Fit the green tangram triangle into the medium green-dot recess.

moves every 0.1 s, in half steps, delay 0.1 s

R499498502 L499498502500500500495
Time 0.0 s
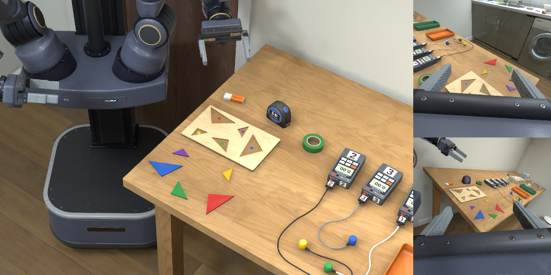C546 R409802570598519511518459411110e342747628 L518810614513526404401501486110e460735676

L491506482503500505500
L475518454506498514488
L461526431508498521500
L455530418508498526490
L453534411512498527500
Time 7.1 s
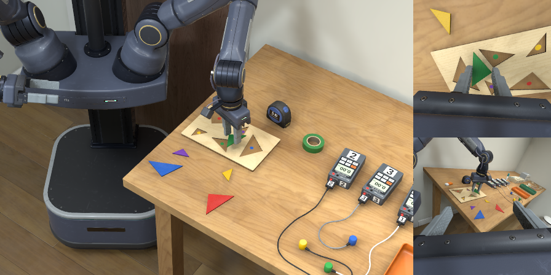C546 R409802570598519511518459411110e342747628 L523856585508600499446505584035e532769657

L499498502509596499500e520530502
L499498502508596501500
L499498502506598500500
L499498502507594498500
L497500501507594498500
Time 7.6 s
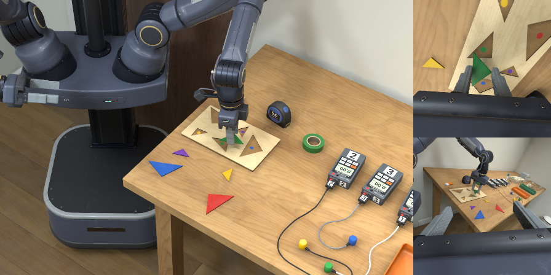C546 R409801570598519511518459411110e342747628 L523856585508600499533498594035e536775658

L497500501509598499500e517528499
L499498502506576500500
L499498502503536499500
hold
L497498501500500500500
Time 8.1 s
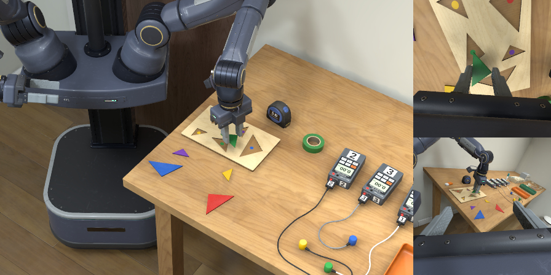C546 R409802570598519511518459411110e342747628 L523856585508600499582494557035e539780659

hold
L492504506
L479516512
L475522513
L478522510
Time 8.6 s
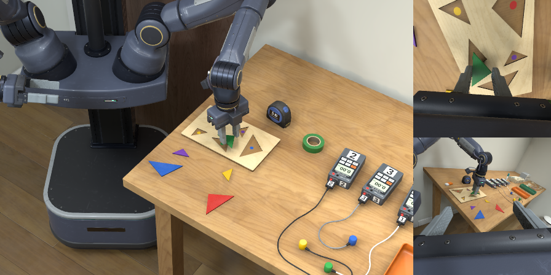C546 R409802570598519511518459411110e342747628 L520859586508600500581494558035e539781658

L487518506499502502500
L494512504
L496506505
L494502504
L494500504
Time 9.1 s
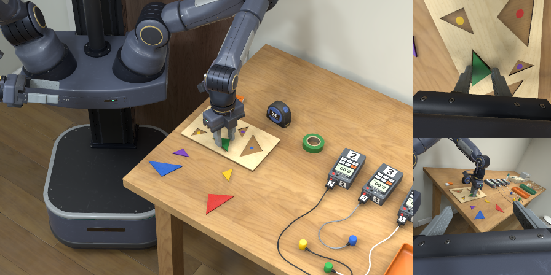C546 R409802570598519511518459411110e342747628 L518863587507600499582495557035e540782658

L494498504
L494500504501498504500
L497502503501500511500
L499502502500500513500
hold
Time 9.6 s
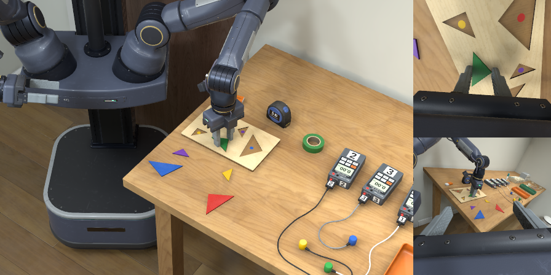C546 R409802570598519511518459411110e342747628 L517863588502600500582499557035e541783659

hold
L497498501500500500510
L499498502500500500504
L499496502
L499486502
L499472502499500497516
L500464500492500485500
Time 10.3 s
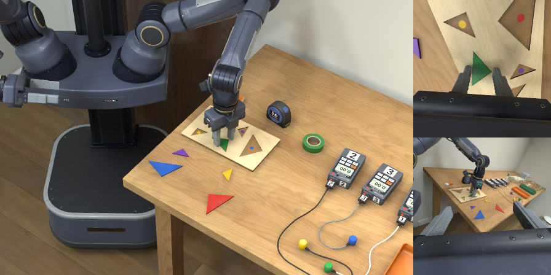C546 R409802570598519511518459411110e342747628 L517862588500600500582500557044e541784660

L501460498483500474524e477456514
L497460501481500469500e472450516
L494460504479500466528e465444516
L491462508479500468500e462444513
L487462508479500468512e461444511
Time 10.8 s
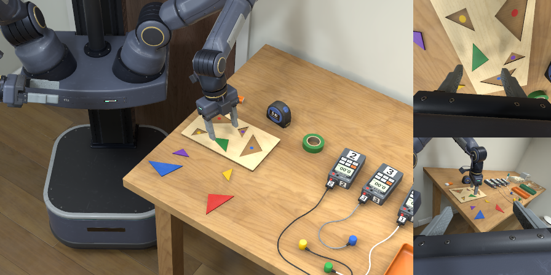C546 R409802570598519511518459411110e342747628 L517852588523596486581489558075e534771663

L482464511479500468500e456448505
L478464516479500468511e456452500
L473464519479500468500e454456492
L470466522481500467512e456460481
L465470524481500467500e460470466
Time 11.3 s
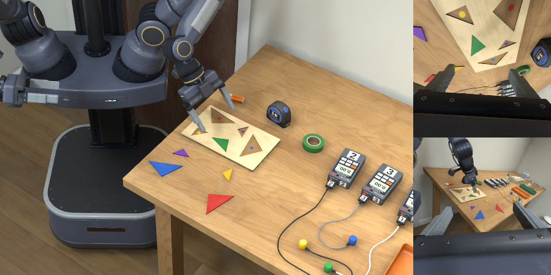C546 R409801570598519511518459411110e342747628 L511842591551580468575477562098e522757664

L463472524480500470500e472482455
L476480515487500481500
hold
hold
hold
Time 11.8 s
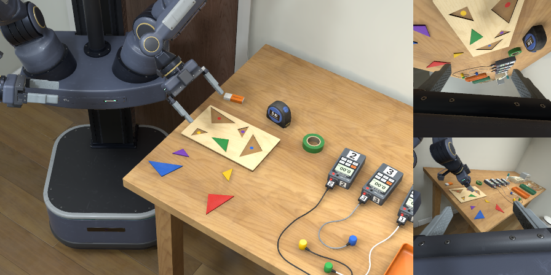C546 R409802570598519511518459411110e342747628 L504837595566563459570469565110e516753657

hold
hold
hold
hold
hold
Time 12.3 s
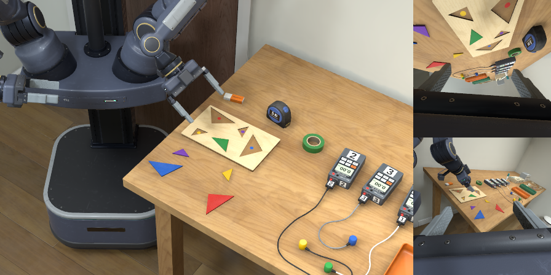C546 R409802570598519511518459411110e342747628 L505837595566563459570469565110e516753657

hold
hold
hold
hold
hold
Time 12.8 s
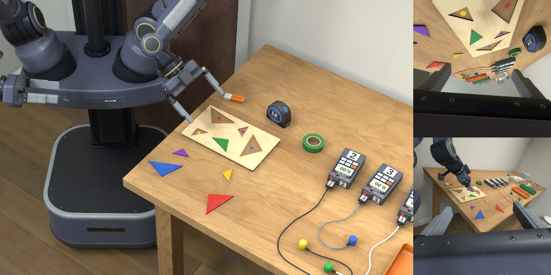C546 R409802570598519511518459411110e342747628 L505837595566563459570469565110e516753657

done
